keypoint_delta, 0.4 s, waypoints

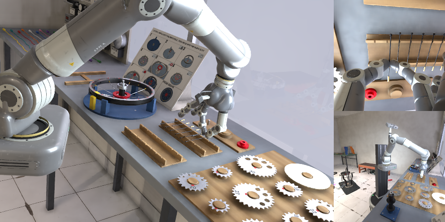R 213 486 1069, -8 99 10, -57 -13 81, 0, tips 0 -12 176, 30 112 167, 0 9 178, -30 113 167. Base. Camera 552, 6 38 92, 99 -15 0

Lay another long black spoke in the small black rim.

R452452566486498494490498496t500503498i500493504m500493497r500502499 B500500500
